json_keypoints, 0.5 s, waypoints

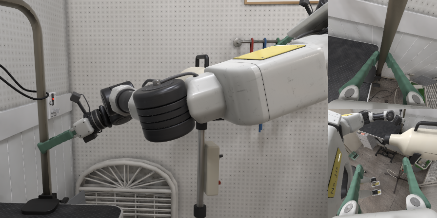R 343 -55 1365, 7 79 -60, 100 -9 0, 124. L 730 676 1068, 59 68 -44, 75 -66 0, 20. Camera -186 997 1321, 75 -65 -15, -65 -76 0
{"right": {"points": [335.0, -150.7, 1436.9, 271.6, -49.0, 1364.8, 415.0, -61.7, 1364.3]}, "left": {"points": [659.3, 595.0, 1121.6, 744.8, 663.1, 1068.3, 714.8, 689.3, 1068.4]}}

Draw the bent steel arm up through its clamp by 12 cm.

{"right": {"points": [333.2, -153.0, 1436.8, 269.8, -51.2, 1364.7, 413.3, -64.0, 1364.4]}, "left": {"points": [657.9, 594.2, 1124.5, 749.6, 658.7, 1074.2, 709.7, 693.5, 1074.0]}}
